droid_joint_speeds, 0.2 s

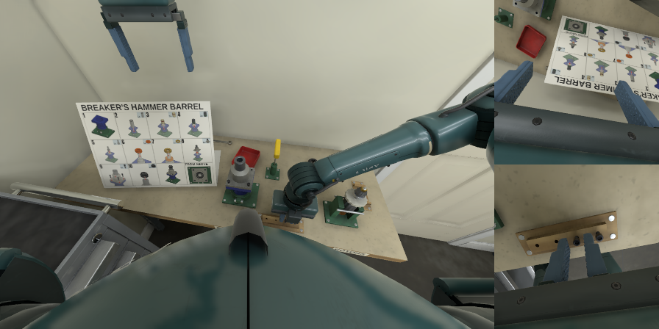R joints 94 32 -126 125 -108 60 106, 313 -121 41, 0 0 -100, -17 -99 0, 20. L joints 130 30 -113 77 -57 97 -138, 499 184 408, 0 0 -100, 0 100 0, 110. Torso joints 401. Base. Head 0 50. Camera 107 0 544, 64 0 -77, 0 -100 0

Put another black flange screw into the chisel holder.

[-0.09, 0.02, 0.04, -0.03, -0.06, 0.03, -0.01, 0.82, 0.00, 0.00, 0.00, 0.00, 0.00, 0.00, 0.00, 0.00, 0.000, 0.000, 0.000, 0.00, 0.00, 0.00]
